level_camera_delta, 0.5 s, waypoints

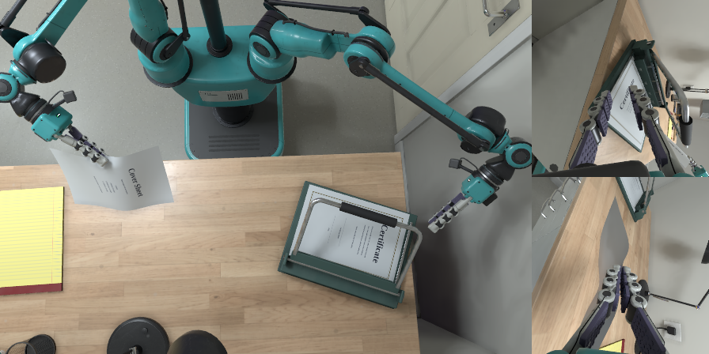R -422 987 223, 69 49 -53, 1 -74 -67, 1. L 448 1074 66, -57 54 -62, -36 -84 -40, 30. Camera 2076, -1 98 17, 100 1 0

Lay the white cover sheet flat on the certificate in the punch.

R581430450511503499499 L500500500
